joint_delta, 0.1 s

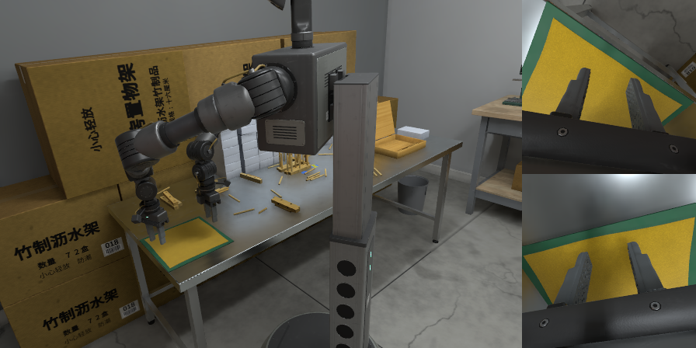R joints 71 -8 -124 68 -55 -6 107, 461 -1 828, 0 0 -100, -88 47 0, 42. L joints 69 21 -108 65 -60 -7 40, 550 226 842, -1 0 -100, 99 -10 -1, 42. Torso joints 900. Base. Camera -320 1070 1549, 41 -82 -39, -90 -42 -7

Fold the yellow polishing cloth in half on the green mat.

R500500500500500498501500 L504442455447527529342500 B500500500
